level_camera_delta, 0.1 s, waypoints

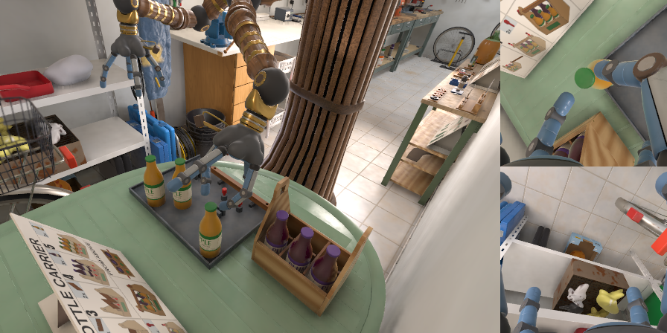R -417 442 1066, -3 100 -9, -89 -7 -44, 195, tips 0 -110 179, 109 0 179, 0 109 179, -109 0 179. L -38 458 477, -38 82 -42, -74 0 67, 42, tips 0 31 179, 146 0 158, 0 -31 179, -144 0 159. Base. Camera 1384, 6 60 79, 100 -10 0

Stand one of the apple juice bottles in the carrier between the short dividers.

R500500500500500500500 L496511495500500500499t500499500i500500500m500499499r497500498 B500500500
